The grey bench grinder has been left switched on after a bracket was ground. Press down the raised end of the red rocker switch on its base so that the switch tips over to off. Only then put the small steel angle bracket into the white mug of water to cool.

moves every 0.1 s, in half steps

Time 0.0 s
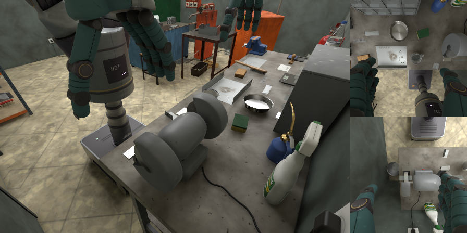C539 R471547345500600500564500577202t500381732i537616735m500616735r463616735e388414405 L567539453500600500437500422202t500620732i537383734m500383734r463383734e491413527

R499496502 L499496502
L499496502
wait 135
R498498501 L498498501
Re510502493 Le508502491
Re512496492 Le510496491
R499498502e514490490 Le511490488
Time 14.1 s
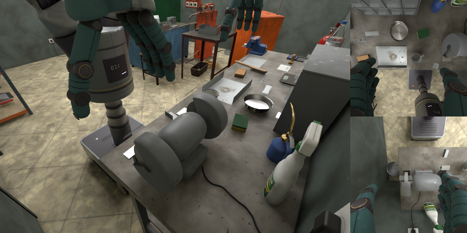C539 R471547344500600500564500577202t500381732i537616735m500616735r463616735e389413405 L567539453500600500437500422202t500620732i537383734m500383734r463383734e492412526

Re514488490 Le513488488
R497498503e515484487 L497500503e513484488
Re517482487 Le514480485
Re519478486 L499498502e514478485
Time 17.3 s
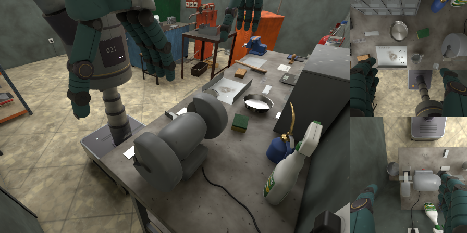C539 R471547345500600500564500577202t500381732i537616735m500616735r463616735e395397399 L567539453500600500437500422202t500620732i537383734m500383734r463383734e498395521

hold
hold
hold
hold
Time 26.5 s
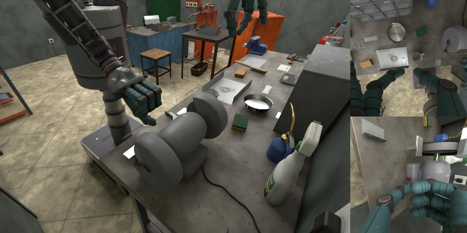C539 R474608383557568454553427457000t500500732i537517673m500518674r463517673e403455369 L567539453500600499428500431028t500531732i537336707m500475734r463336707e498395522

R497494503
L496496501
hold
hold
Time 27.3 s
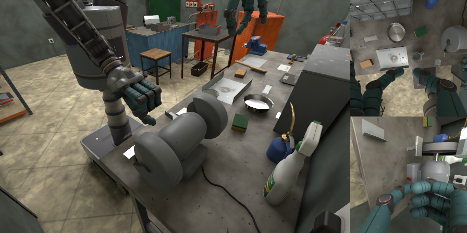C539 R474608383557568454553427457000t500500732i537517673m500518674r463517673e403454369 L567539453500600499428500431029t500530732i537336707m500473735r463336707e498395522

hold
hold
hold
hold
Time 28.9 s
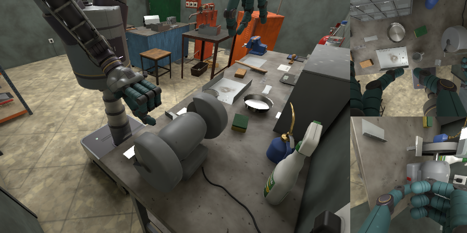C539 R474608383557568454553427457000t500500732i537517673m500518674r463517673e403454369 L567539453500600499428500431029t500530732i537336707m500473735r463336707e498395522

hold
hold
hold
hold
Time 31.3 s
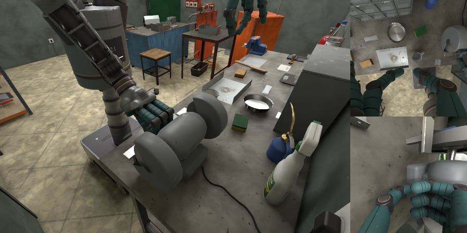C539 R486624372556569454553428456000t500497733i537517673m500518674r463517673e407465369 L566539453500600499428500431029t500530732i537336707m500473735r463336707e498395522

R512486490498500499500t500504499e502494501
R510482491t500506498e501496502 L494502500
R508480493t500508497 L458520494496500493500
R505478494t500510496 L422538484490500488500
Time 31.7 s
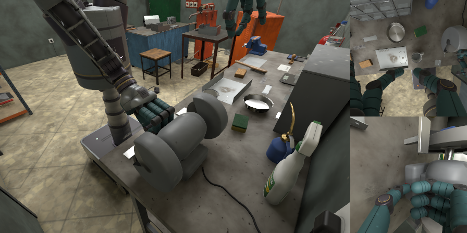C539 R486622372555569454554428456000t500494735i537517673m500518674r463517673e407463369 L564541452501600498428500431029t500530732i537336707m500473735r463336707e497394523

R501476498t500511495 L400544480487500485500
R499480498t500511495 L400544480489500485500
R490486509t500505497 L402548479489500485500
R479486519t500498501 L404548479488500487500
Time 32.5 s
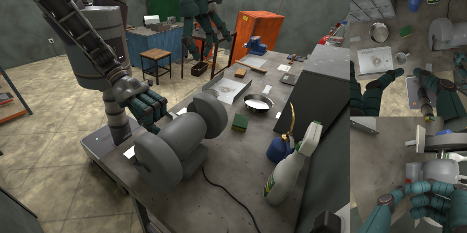C539 R479615376557568454553427457000t500501732i537517673m500518674r463517673e404459369 L528561443521596482428503431029t500530732i537336707m500473735r463336707e475384508

R459472510 L438530487493500492500
R454470508 L438530489493500492500
R448466501 L436530490495500489500
R443462492 L436532488495500489500e388532392
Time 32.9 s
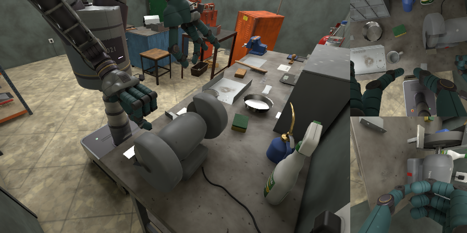C539 R469609378557568453553427457000t500501732i537517673m500518674r463517673e398453367 L514569439526594477428503431029t500530732i537336707m500473735r463336707e455385489

R445464490 L442528488495500489500e402536411
R467478495 L467516495e442526446
L490504503499500496500e481512479
L504498505500500500500e508504498
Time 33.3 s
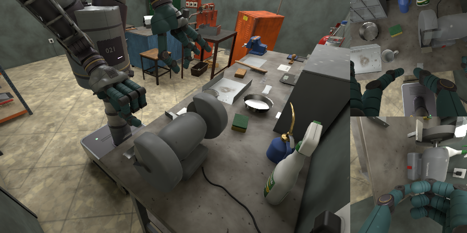C539 R461604376557568454553427457000t500500732i537517673m500518674r463517673e391448366 L506573437531591474428505430029t500530732i537336707m500473735r463336707e441390477

R505496503 L504498505e511502501
hold
hold
hold
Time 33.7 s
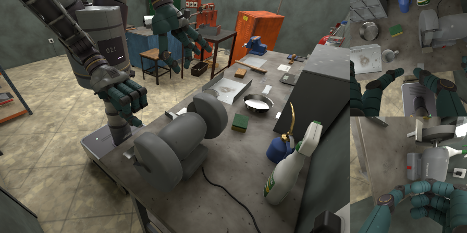C539 R462604376556568453553427457000t500500732i537517673m500518674r463517673e392448367 L507573437531592474428505430029t500530732i537336707m500473735r463336707e442389477

hold
L502498506
R502496506
hold
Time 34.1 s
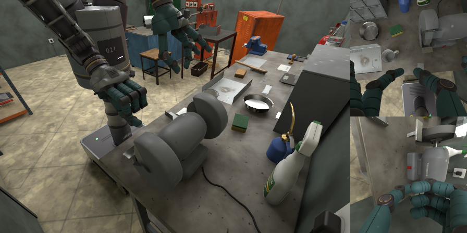C539 R462604376556568453553427457000t500500732i537517673m500518674r463517673e392448367 L507573437531592475428505430029t500530732i537336707m500473735r463336707e442389477

hold
hold
hold
hold
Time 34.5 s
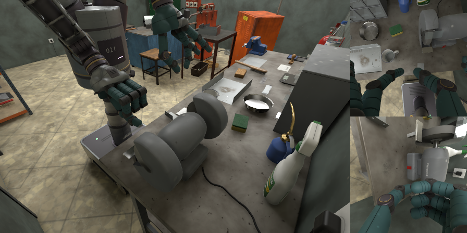C539 R462604376556568453553427457000t500500732i537517673m500518674r463517673e392448367 L507573437531592475428505430029t500530732i537336707m500473735r463336707e442389477

hold
hold
hold
hold
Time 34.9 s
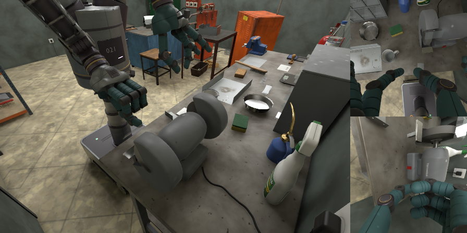C539 R462604376556568453553427457000t500500732i537517673m500518674r463517673e392448367 L507573437531592475428505430029t500530732i537336707m500473735r463336707e442389477

hold
hold
hold
hold
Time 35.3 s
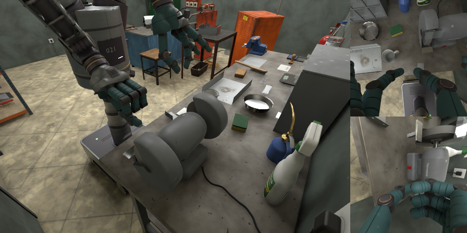C539 R462604376556568453553427457000t500500732i537517673m500518674r463517673e392448367 L507573437531592475428505430029t500530732i537336707m500473735r463336707e442389477

R470478478 L461518495494500495500
R441458451e424444496 L424540485490500488500
R424450437 L404548481488500483500
R425452439 L406548480488500483500
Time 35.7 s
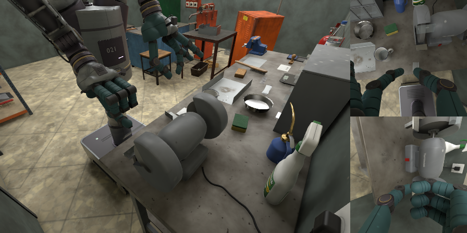C539 R452598368556568453553427457000t500500732i537517673m500518674r463517673e380438366 L494580434536588469429505430029t500530732i537336706m500473735r463336706e422399464

R433452443 L422560484490500486500e351612422
R440454447500500500500 L442572488492500488500
R447460455 L462578493494500493500
R450464459 L482578495497502497500e465600452
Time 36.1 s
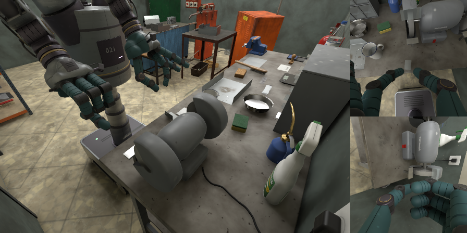C539 R438589356557568454553427457000t500500732i537517673m500518674r463517673e363424370 L481595430544583465430507429029t500530732i537336706m500473735r463336706e396422450

R458468465 L495572497498502499500e492586461
R465472469 L499564498e505572467
R478482482 L502550499e511556476
R490490495 L502540501e511542480
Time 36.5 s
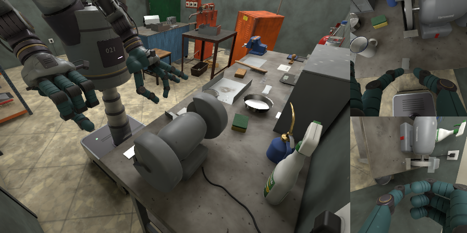C539 R431584349557568454553427457000t500500732i537517673m500518674r463517673e354417374 L481609429544582464430507429029t500530732i537336706m500473735r463336706e394439443

R499496502 L501526504e507528488
Le505510494
hold
hold
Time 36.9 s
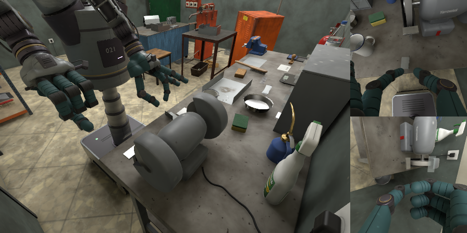C539 R431584349557568454553427457000t500500732i537517673m500518674r463517673e354417374 L481613429544582464429507429029t500530732i537336706m500473735r463336706e394443441

hold
hold
hold
hold
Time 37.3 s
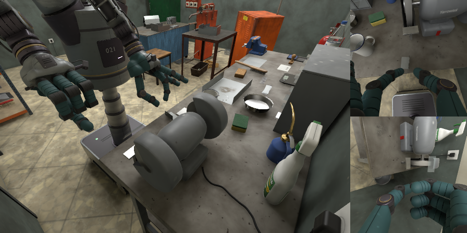C539 R431584349557568454553427457000t500500732i537517673m500518674r463517673e354418374 L481613429544582464429507429029t500530732i537336706m500473735r463336706e395443441

hold
hold
hold
hold
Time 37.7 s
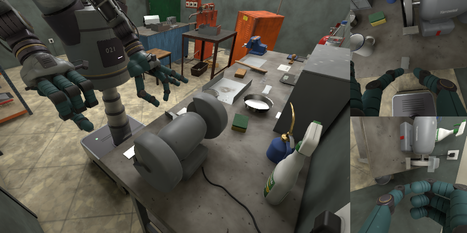C539 R431584349557568454553427457000t500500732i537517673m500518674r463517673e354418374 L481613429544582464429507429029t500530732i537336706m500473735r463336706e395442441

hold
hold
hold
hold
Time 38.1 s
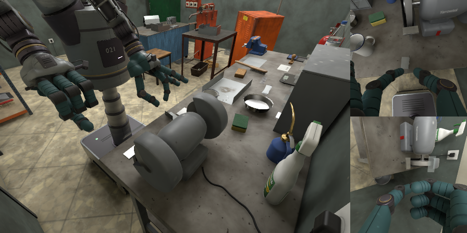C539 R431584349557568454553427457000t500500732i537517673m500518674r463517673e354418374 L481613429544582464429507429029t500530732i537336706m500473735r463336706e395442441

hold
hold
hold
hold
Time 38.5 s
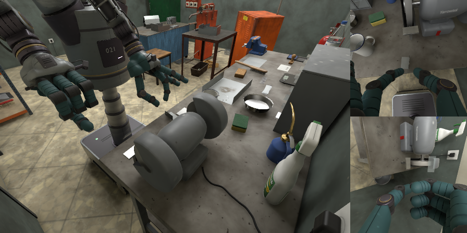C539 R431584349557568454553427457000t500500732i537517673m500518674r463517673e354418374 L481613429544582464429507429029t500530732i537336706m500473735r463336706e395442441

hold
hold
hold
L501500502
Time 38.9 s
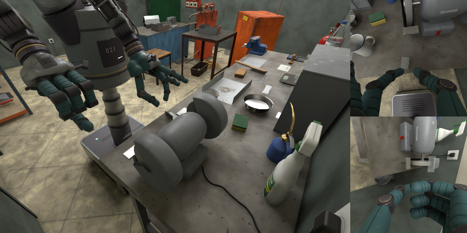C539 R431584349557568454553427457000t500500732i537517673m500518674r463517673e354418374 L481613429544582464429507429029t500530732i537336706m500473735r463336706e395442441

L507518496
L516538491e520540483
L518542490501500502500e520546483
L516536491e519540486
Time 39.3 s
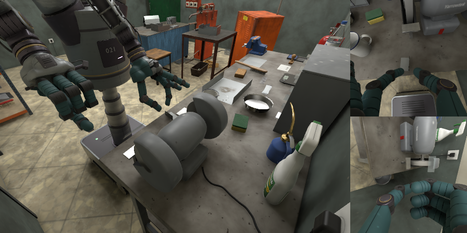C539 R431584349557568454553427457000t500500732i537517673m500518674r463517673e354418374 L484620427543583464429507429029t500530732i537336706m500473735r463336706e398449439

L512528492e515534489
L507526496e514532492
L505518496
L504512501
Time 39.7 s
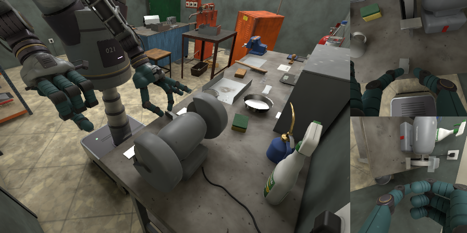C539 R431584349557568454553427457000t500500732i537517673m500518674r463517673e354418374 L486626425543583464429506429029t500530732i537336706m500473735r463336706e401455437

L502504501
hold
hold
hold
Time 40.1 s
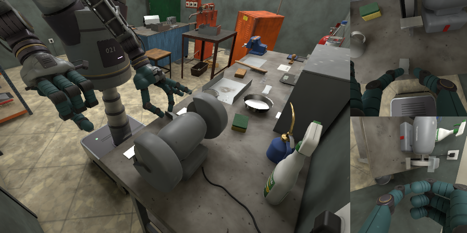C539 R431584349557568454553427457000t500500732i537517673m500518674r463517673e354418374 L486627425543583464429506429029t500530732i537336706m500473735r463336706e401456436

hold
L500498500
hold
hold
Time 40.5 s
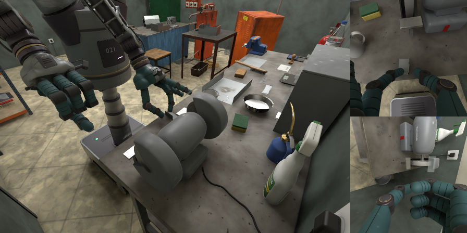C539 R431584349557568454553427457000t500500732i537517673m500518674r463517673e354418374 L486627425543583464429506429029t500530732i537336706m500473735r463336706e401456436

hold
hold
L501496502
hold
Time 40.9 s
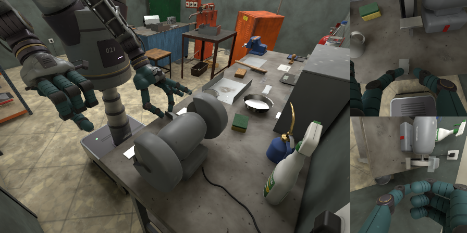C539 R431584349557568454553427457000t500500732i537517673m500518674r463517673e354418374 L486627425543583464429506429029t500530732i537336706m500473735r463336706e401456436

hold
hold
hold
Lt500499500m500501500
Lt500495500m500505500
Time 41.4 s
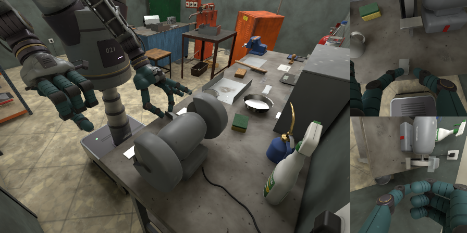C539 R431584349557568454553427457000t500500732i537517673m500518674r463517673e354418374 L486627425543583464429506429028t500530732i537336706m500473735r463336706e401456436

hold
Lt500495500m500505500
Lt500495500m500505500
Lt500495500m500505500
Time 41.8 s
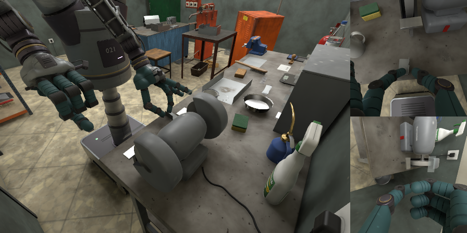C539 R431584349557568454553427457000t500500732i537517673m500518674r463517673e354418374 L486627425543583464429506429015t500523732i537336706m500480735r463336706e401456436

Lt500495500m500505500
Lt500495500m500505500
Lt500495500m500505500
Lt500495500m500505500
